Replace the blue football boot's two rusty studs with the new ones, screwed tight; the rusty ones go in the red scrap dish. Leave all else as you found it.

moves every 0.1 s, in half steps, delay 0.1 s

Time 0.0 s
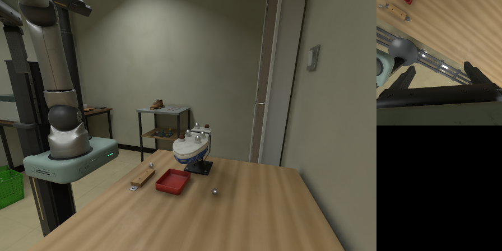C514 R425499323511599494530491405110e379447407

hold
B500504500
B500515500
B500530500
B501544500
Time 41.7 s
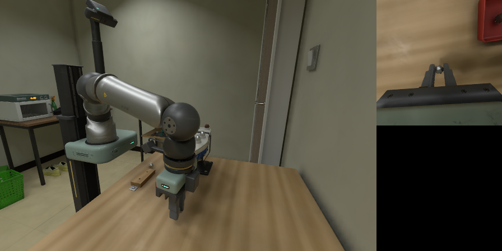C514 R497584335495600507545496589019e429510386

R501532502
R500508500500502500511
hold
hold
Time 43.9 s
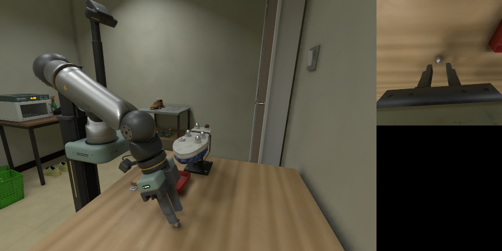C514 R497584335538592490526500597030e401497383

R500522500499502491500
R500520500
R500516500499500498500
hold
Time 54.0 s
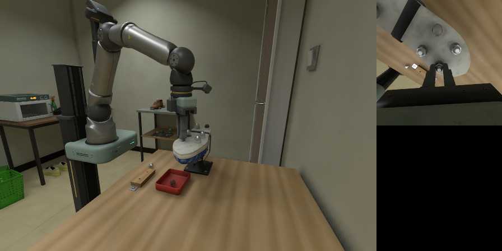C514 R498548381500600500536500407016e427462431

R500502500501584502500
R500502500498562501500
R500502500498532501500
hold
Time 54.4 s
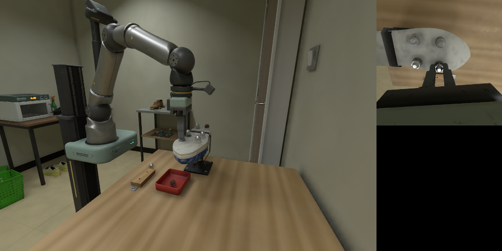C514 R498548381500600500481500402016e430462434

hold
R499502498500496500511
R499502498500486500500
R500502500500448500500e492500486
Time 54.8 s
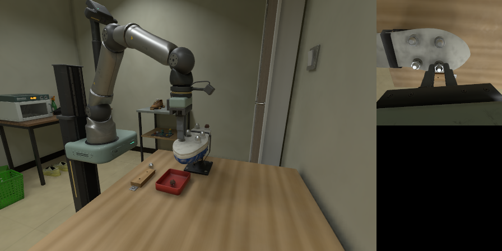C514 R498548381500600500481500402027e430462434

R501500502500410500500
R500498500500394500500
R500500500500392500500
R500500500500392500500
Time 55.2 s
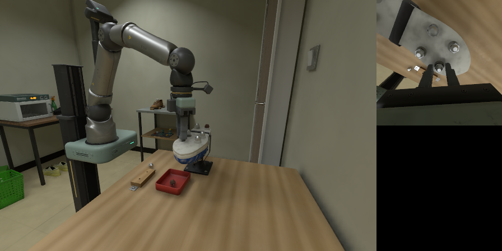C514 R498548381500600500546500411027e428462431

R500500500500392500500e485504479
R500500500500392500500
R499500498500392500500
R500500500500392500500
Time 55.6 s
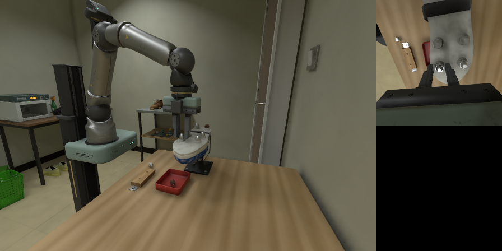C514 R498548381500600500597500474027e425463427

R500500500500392500500
R500500500500392500500e486506476
R500500500500392500500
R499500498500394500500
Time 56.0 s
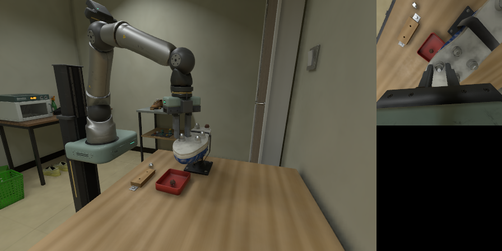C514 R498548381500600500585500553027e422464423

R500500500500392500500
R500500500501392502500
R500500500501392502500e486512470
R501500502500392500500
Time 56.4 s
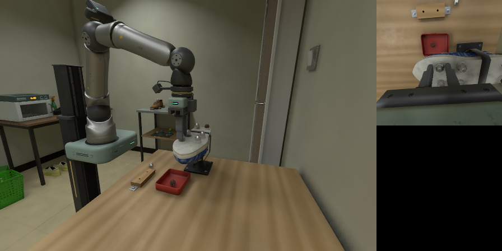C514 R498548381499600500518500598027e419465418

R500500500500392500500
R500500500500392500500
R499500498502392499500
R500500500502392499500e485518469
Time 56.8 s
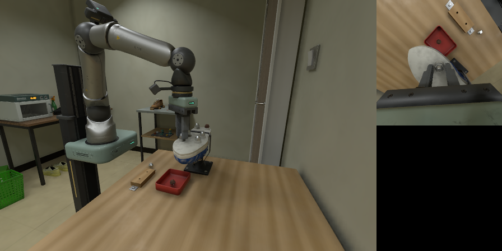C514 R498548381500600500440500580027e416467413

R501500502500392500500
R500502500500392500500
R500500500500396500500
R499500498500410500500e488520472
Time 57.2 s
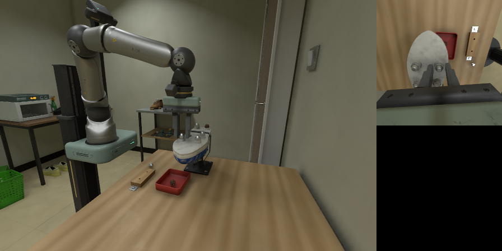C514 R498548381500600500401500511027e413471407

R500500500500430500500
R500500500500462500500
hold
hold
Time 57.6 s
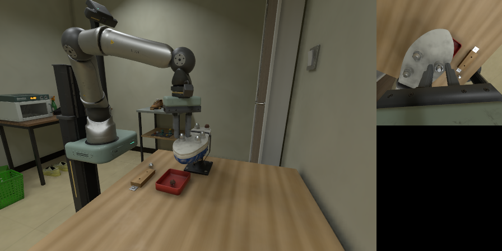C514 R498548381500600500405500469027e412474402

R500502500500500500473
hold
R500500500
hold
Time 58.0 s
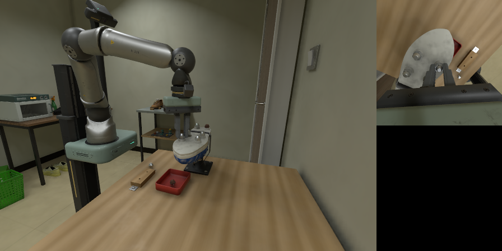C514 R498548381500600500405500468016e412474402

R499500498500508500500
R499500498500548500500
R500500500500588500500
R500500500500606500500
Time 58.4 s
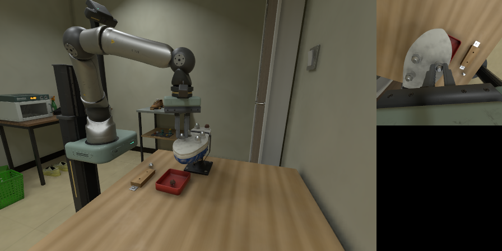C514 R498548381500600500400500492016e412473404

R500500500500610500500e511482526
R499500498500608500500
R499500498500608500500
R499500498498608501500
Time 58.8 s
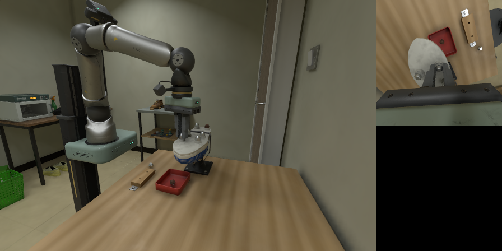C514 R498548381500600500427500568016e415469410

R499500498498610501500
R499500498500610500500e512490521
R499500498501608502500
R499500498501608502500
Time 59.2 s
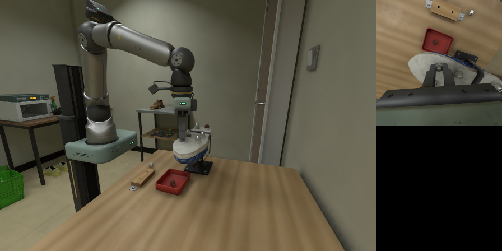C514 R498548381500600500501500600016e418466416

R500500500498608501500
R500500500498610501500
R500500500501610502500
R499500498500608500500e510496515
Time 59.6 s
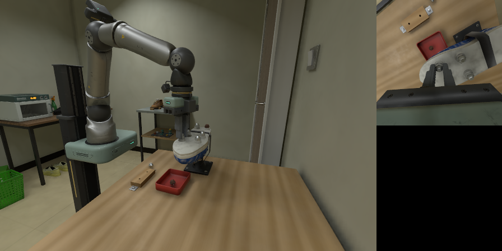C514 R498548381500600500575500566016e421464421

R499500498500608500500
R500500500500608500500
R500500500498610501500
R500500500500610500500
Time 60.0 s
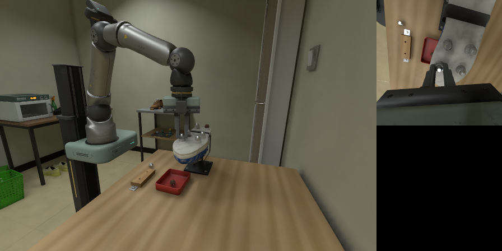C514 R498548381500600500599500490016e424463425

R500500500500608500500
R500500500501608502500e512500514
R500500500501608502500
R500500500500608500500
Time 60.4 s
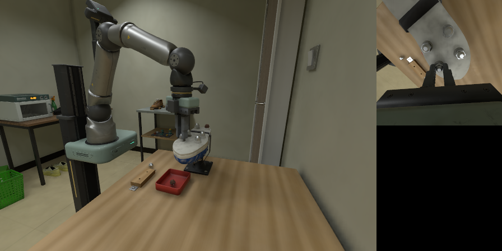C514 R498548381500600500559500420016e427462429

R500500500498606501500
R500500500498592501500
R500500500500570500500
R500500500500538500500
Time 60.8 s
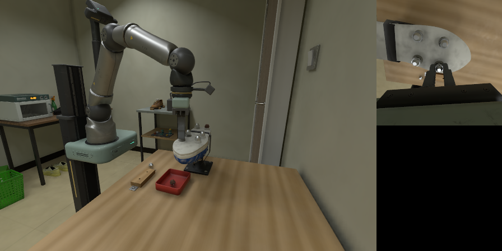C514 R498548381500600500490500400016e429462433

hold
R500500500500502500500
hold
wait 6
R500500500500496500511
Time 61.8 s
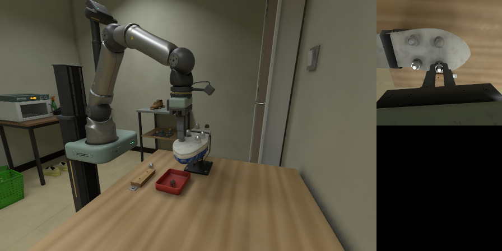C514 R498548381500600500479500402016e430462434

R500500500500486500500
R500500500500450500500e491500487
R500500500500416500500
R500500500500400500500
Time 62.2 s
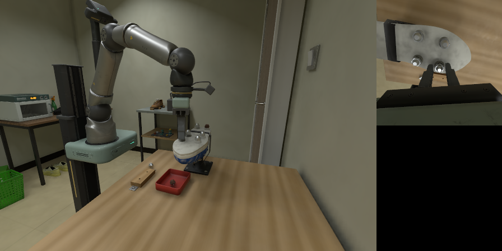C514 R498548381500600500506500400027e429462433

R501502502500398500500
R500500500500398500500
R500500500500398500500e487502478
R500500500500398500500
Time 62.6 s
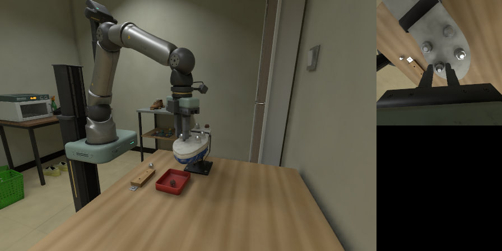C514 R498548381500600500574500433027e427462430

R499500498500398500500
R500500500500396500500
R500500500500396500500
R500500500501398502500
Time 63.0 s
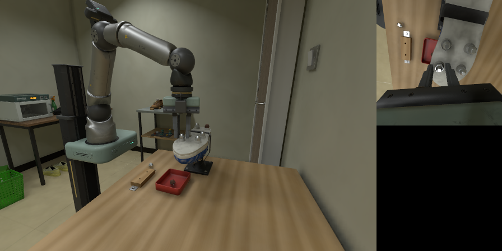C514 R498548381500600500600500505027e424463426

R500500500501398502500e487508475
R500502500502398499500
R500500500502398499500
R501500502500398500500
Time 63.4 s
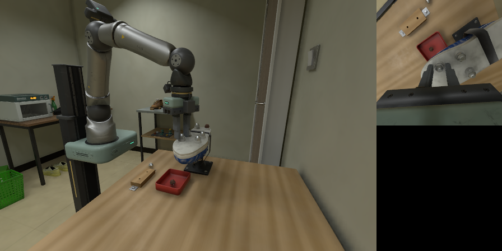C514 R498548381500600500567500574027e421464421

R500500500500398500500
R500500500500398500500
R500500500500398500500e484512474
R500500500500396500500
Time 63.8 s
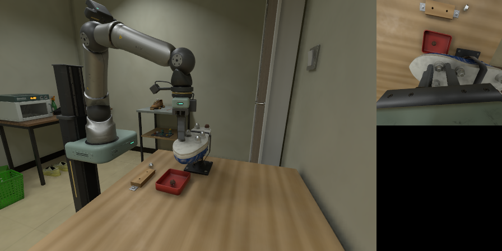C514 R498548382500600500495500600027e419465417

R499500498500400500500
R501500502500416500500
R500502500500436500500
R500500500500464500500
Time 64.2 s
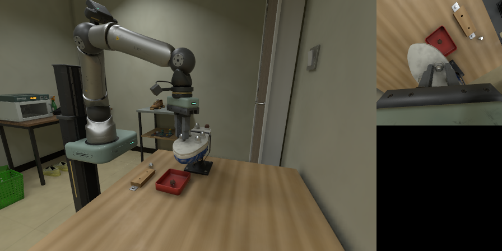C514 R498548382500600500433500574027e416468412

R500500500500488500500
hold
R500500500500500500473
hold
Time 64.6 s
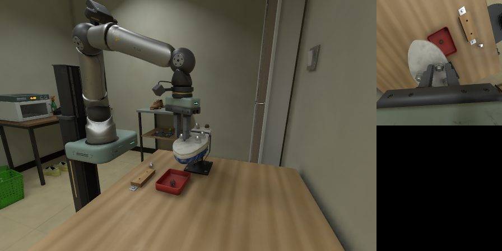C514 R498548381500600500425500566027e415469411

hold
hold
R500500500500508500500
R500500500500544500500
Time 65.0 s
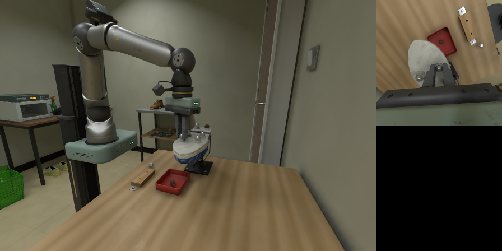C514 R498548381500600500426500567016e415469411

R500500500500584500500e508492514
R500500500500600500500
R500500500500602500500
R500500500500604500500
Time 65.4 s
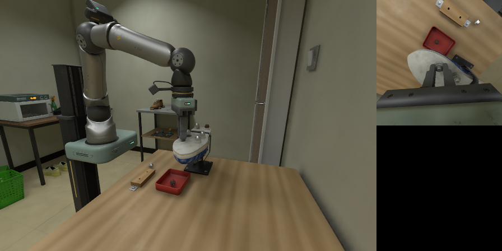C514 R498548381500600500478500598016e417467414

R500500500500604500500
R500500500500604500500
R500500500500604500500e510494518
R500500500500602500500
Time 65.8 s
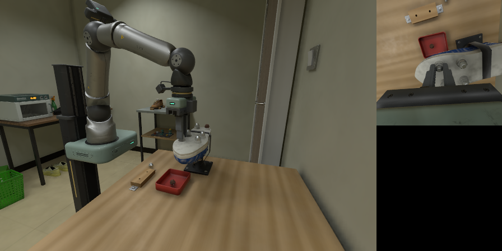C514 R498548381500600500554500584016e420465420

R500500500500602500500
R500500500500604500500
R500500500500604500500
R500500500500604500500
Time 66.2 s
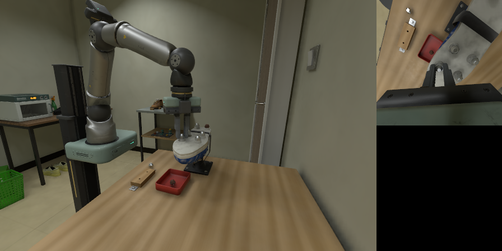C514 R498548381500600500598500521016e423463424

R500500500500604500500e509498513
R500500500501604502500
R500500500500602500500
R501500502498602501500
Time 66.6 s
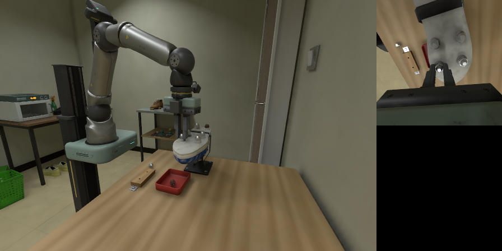C514 R498548381500600500583500445016e425463427

R501500502501602502500
R500500500500604500500
R500500500500600500500
R500500500500586500500e509500509
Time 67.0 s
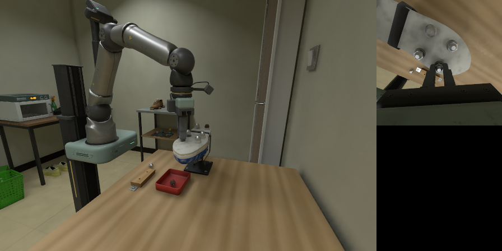C514 R498548381500600500520500402016e428462432

R500500500498566501500
R500500500500536500500
R500500500500512500500
hold
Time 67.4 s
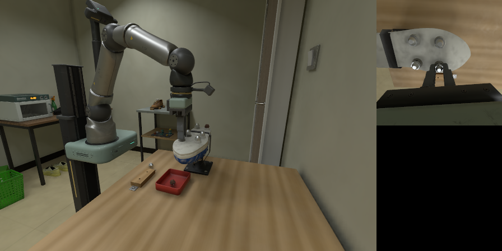C514 R498548381500600500480500402016e430462434

hold
R500500500500496500511
R500500500500486500500
R500500500500450500500
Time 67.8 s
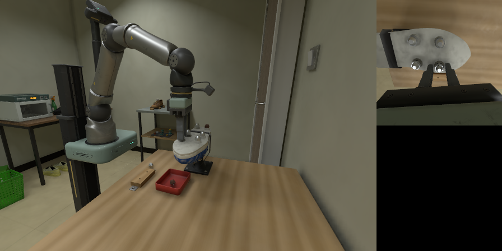C514 R498548381500600500482500402027e430462434

R500500500500416500500
R500500500500400500500
R500500500500398500500
R500500500500398500500e487502478
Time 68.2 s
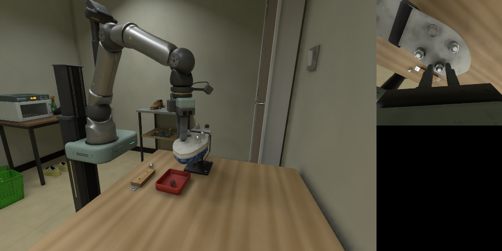C514 R498548381500600500543500410027e428462432

R500500500500396500500
R500500500500398500500
R501500502500398500500
R500500500500398500500
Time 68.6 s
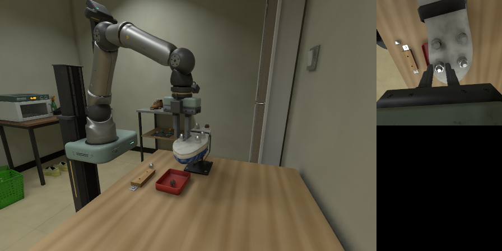C514 R498548382500600500594500467027e425462428

R499500498500398500500
R500500500500398500500e486506476
R500500500500398500500
R499500498500398500500
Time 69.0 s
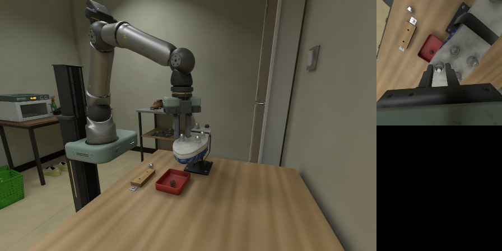C514 R498548382500600500590500543027e422463424

R501500502501398502500
R500500500501398502500
R500502500500398500500e486508473
R500500500502398499500
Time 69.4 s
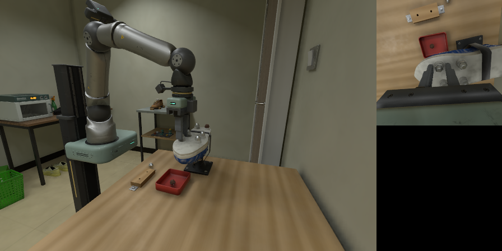C514 R498548381500600500534500594027e420465419

R500500500502396499500
R500500500500398500500
R500500500500400500500
R500500500500414500500
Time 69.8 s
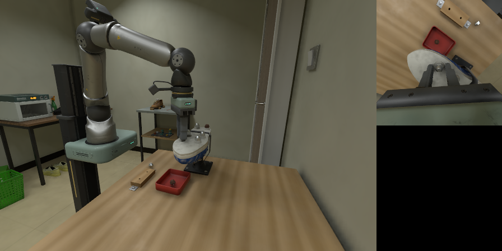C514 R498548381500600500458500591027e417467414

R500502500500436500500e489512481
R500500500500464500500
hold
hold
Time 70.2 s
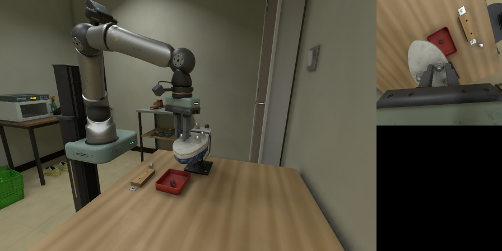C514 R498548381500600500425500567027e415469410

R500500500500500500473
hold
hold
hold
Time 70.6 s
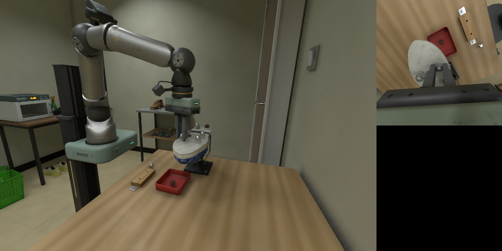C514 R498548381500600500425500566016e415469410

R500500500500508500500
R500500500500544500500
R500500500500580500500
R500500500500596500500
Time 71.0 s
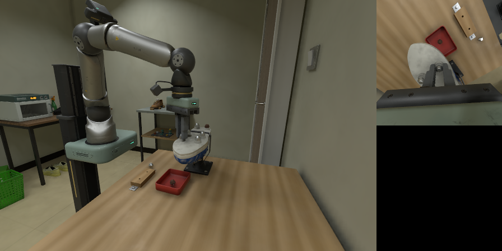C514 R498548381500600500442499582016e416468411

R500500500500600500500
R500500500498602501500
R500500500498600501500e511492519
R500500500500600500500
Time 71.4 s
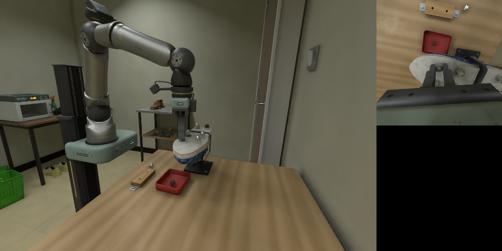C514 R498548381500600500515500599016e419466417

R500500500500600500500
R500500500500600500500
R500500500500600500500
R500500500498600501500
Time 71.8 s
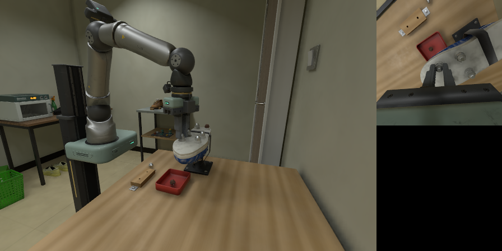C514 R498548381500600500579500561016e421464421

R500500500500600500500e510496515
R500500500500600500500
R500500500500600500500
R500500500500600500500
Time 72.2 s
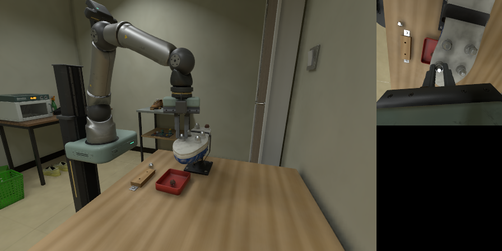C514 R498548381500600500599500489016e424463426

R500500500501596502500
R500500500501570502500
R500500500500544500500
R500500500500532500500
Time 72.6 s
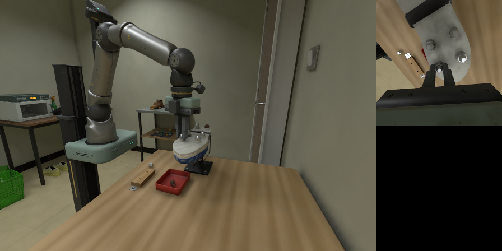C514 R498548381500600500575500434016e426462429

R500500500498530501500e500500500
R500500500500528500500
R500500500500528500500
R500500500500530500500
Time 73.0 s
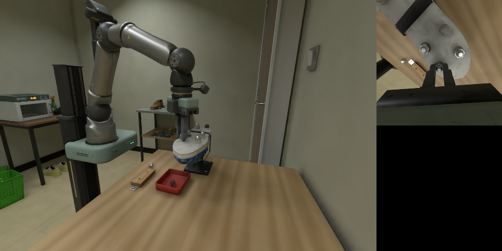C514 R498548381500600500559500419016e427462430

R500500500500528500500
R500500500500522500500
R500500500500514500500
R500500500500512500500
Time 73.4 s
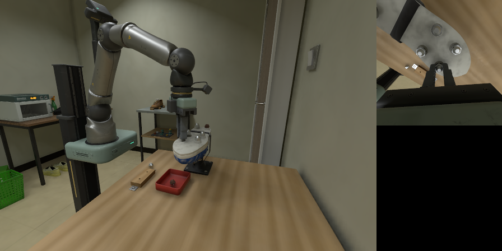C514 R498548381500600500544500410016e427462431

R500500500500498500500
hold
hold
hold
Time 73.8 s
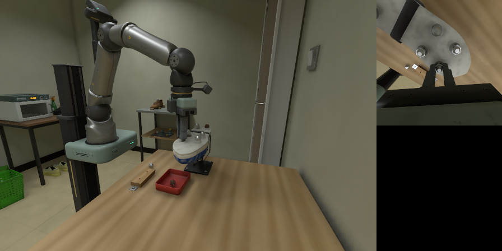C514 R498548381500600500544500410016e427462431

hold
R500500500500500500514
hold
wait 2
R500488500
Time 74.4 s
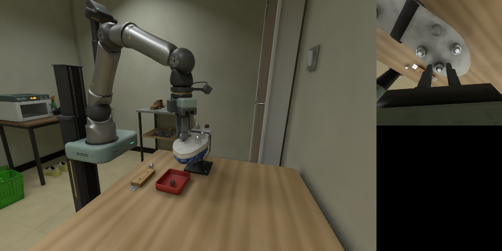C514 R498548381500600500544500410030e427462431

R501460502
R514448520500504500500
R538462554500510500500
R558480582500516500500
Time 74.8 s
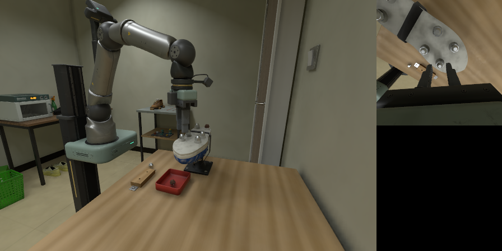C514 R499541383500600500543500410030e427461433

R564490594500520500500
R564496594500520500500
R566500593500520500500
R558504582500516500500
